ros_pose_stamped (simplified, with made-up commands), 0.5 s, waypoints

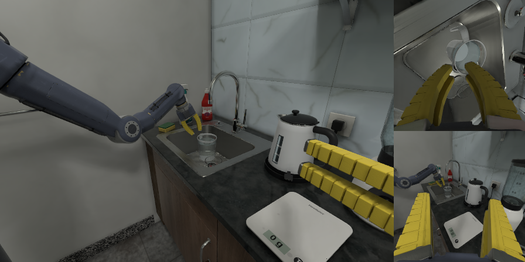R 551 -290 451, 51 86 -7, 86 -51 -8, 110. L 731 461 184, 38 -13 -91, 87 -29 41, 26. Camera 283 -355 572, 45 81 -39, 87 -50 -3
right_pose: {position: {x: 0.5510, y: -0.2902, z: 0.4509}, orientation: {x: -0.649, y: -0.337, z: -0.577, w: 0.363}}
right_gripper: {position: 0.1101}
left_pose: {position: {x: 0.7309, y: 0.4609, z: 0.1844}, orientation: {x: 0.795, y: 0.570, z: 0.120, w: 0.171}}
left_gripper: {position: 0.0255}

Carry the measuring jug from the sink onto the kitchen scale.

right_pose: {position: {x: 0.5510, y: -0.2902, z: 0.4508}, orientation: {x: -0.649, y: -0.337, z: -0.577, w: 0.363}}
right_gripper: {position: 0.1102}
left_pose: {position: {x: 0.7462, y: 0.4547, z: 0.1180}, orientation: {x: 0.794, y: 0.571, z: 0.120, w: 0.171}}
left_gripper: {position: 0.0246}
